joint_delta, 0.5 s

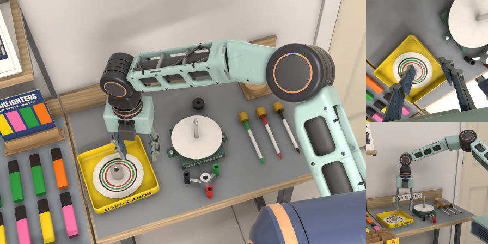R joints -1 59 55 81 -49 66 82, 518 315 75, 0 0 -100, -32 -95 0, 61. Torso joints 309. Base. Camera -150 302 1159, 55 -8 -83, -23 -97 -6

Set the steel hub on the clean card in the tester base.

R418522497426499533529491
